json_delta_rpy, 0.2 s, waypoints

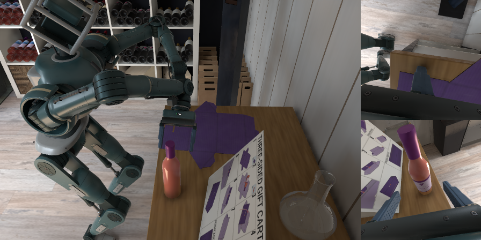R 477 -217 155, 0 -79 -61, -100 0 0, 95. L 417 188 15, -1 2 -100, 100 4 -1, 0. Base. Camera 608 -882 834, -13 76 -64, 99 16 -1

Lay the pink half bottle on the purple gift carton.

{"right": {"position": {"x": -4.6, "y": -66.6, "z": -45.0}, "grip": 0.78}, "left": {"position": {"x": 0.9, "y": 0.3, "z": 0.0}, "rotation": {"roll": 0.0, "pitch": -0.2, "yaw": 0.6}}, "base": {"forward": -0.6, "left": -0.3, "turn_left": 0.0}}
